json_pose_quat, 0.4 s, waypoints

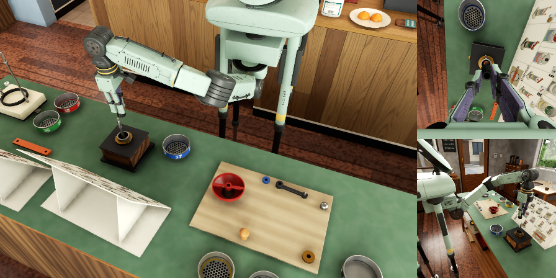R 577 -365 1060, -1 1 -100, 100 10 -1, 18. Base. Camera 1274 217 1812, -63 -24 -74, -33 94 -2
{"arm": {"position": [0.577, -0.365, 1.060], "rotation": [0.005, -0.672, -0.741, 0.000], "gripper": 0.018}, "base": [0.000, 0.000, 0.000]}

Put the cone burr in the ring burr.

{"arm": {"position": [0.575, -0.387, 1.045], "rotation": [-0.001, -0.672, -0.741, 0.002], "gripper": 0.010}}
